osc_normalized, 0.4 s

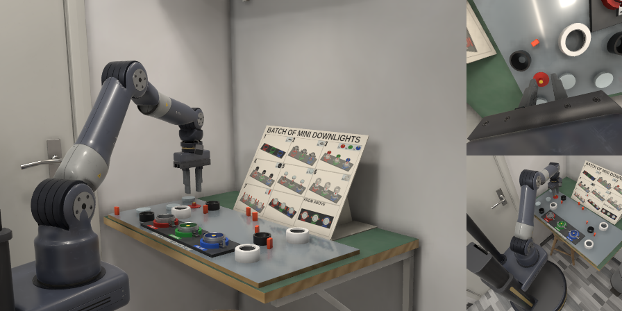R 605 102 78, -1 0 -100, -97 26 1, 30. Base. Camera -649 -1051 453, 78 61 -16, 61 -79 -3

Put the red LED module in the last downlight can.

[0.095, 0.083, -0.080, 0.000, 0.000, 0.000, 0.45, 0.000, 0.000, 0.000]
